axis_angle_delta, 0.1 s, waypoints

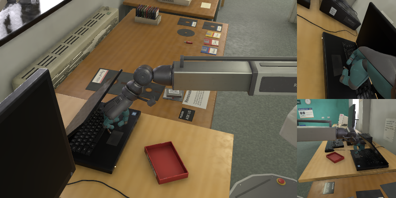R 444 701 55, 9 0 -100, -5 100 0, 3, tips 17 32 104, 18 64 105, 6 37 87, -9 32 78, -18 32 70. Camera -307 1030 813, 68 -42 -60, -48 -87 6

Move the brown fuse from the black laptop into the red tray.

position: 1.3 1.5 -1.1; rotation: 0.03 0.11 0.99 0.4; gripper: 0.3; thumb: -0.1 0.0 0.0; index: 0.0 0.0 0.0; middle: 0.0 -0.1 -0.1; ring: 0.0 0.0 0.0; little: 0.0 0.0 0.0
